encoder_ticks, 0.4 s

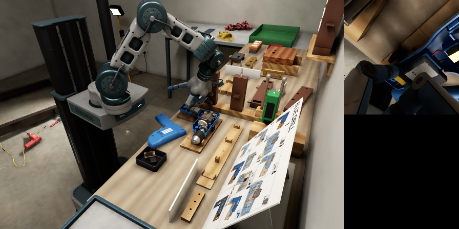R joints 20 -66 29 104 -26 60 150, 371 229 68, -35 -5 -93, 12 -99 1, 19, tips 0 -19 159, -24 0 99, 0 19 158, -124 0 138. Torso joints 577. Base. Camera 884 -538 624, -53 65 -55, 79 61 -3
2277,1302,2383,3235,1750,2735,3756,19,0,-19,159,-24,0,99,0,19,158,-124,0,138,577,0,0,2048

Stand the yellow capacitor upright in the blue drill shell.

2277,1302,2383,3235,1750,2735,3756,26,0,-22,159,-24,0,99,0,22,158,-124,0,138,577,0,0,2048
